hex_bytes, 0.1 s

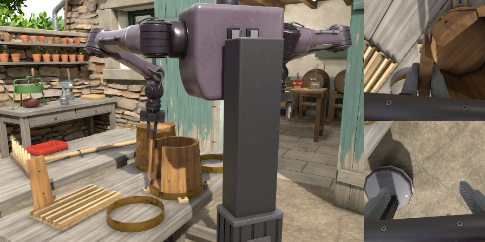R 463 272 1475, -1 100 0, 96 1 27, 110. L -142 336 1353, -9 99 5, 100 9 1, 16. Base. Camera 594, 0 19 98, 100 1 0

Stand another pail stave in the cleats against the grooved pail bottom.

80080080080080080000080D81B8437F680982BFF4800800800
